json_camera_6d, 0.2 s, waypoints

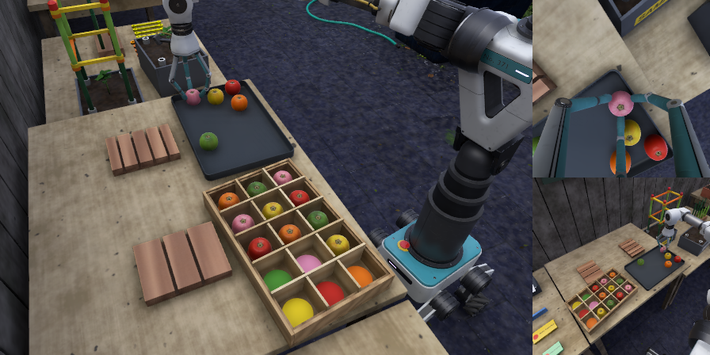R -236 -268 1237, -1 70 71, 66 -53 53, 41, tips 0 -27 199, 22 14 199, -25 13 199. Base. Camera 736, 1 -70 -71
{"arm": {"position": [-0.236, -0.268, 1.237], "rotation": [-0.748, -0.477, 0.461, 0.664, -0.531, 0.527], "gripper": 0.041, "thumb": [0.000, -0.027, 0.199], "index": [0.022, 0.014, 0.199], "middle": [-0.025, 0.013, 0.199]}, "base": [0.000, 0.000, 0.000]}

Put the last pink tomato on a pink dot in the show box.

{"arm": {"position": [-0.235, -0.281, 1.222], "rotation": [-0.748, -0.477, 0.462, 0.664, -0.530, 0.527], "gripper": 0.026, "thumb": [0.000, -0.017, 0.197], "index": [0.011, 0.008, 0.196], "middle": [-0.013, 0.004, 0.195]}, "base": [0.000, 0.000, 0.000]}
